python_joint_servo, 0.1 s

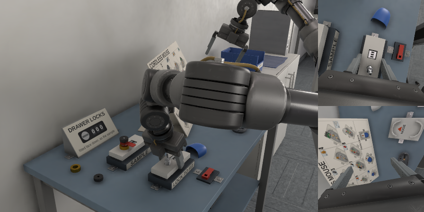R joints 137 42 -99 131 -84 18 -95, 457 -261 243, 38 0 -92, -92 -7 -38, 110. L joints 110 39 -118 103 -53 27 -126, 517 207 45, -10 -39 -91, -97 25 0, 53. Torso joints 610. Camera 300 918 538, 31 -86 -40, -94 -33 0
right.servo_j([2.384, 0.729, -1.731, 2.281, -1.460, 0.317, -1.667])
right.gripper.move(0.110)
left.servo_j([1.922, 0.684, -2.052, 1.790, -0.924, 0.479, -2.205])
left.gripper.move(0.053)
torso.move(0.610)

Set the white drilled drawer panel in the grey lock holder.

right.servo_j([2.384, 0.728, -1.731, 2.280, -1.461, 0.317, -1.667])
left.servo_j([1.921, 0.685, -2.052, 1.790, -0.923, 0.479, -2.207])
left.gripper.move(0.068)
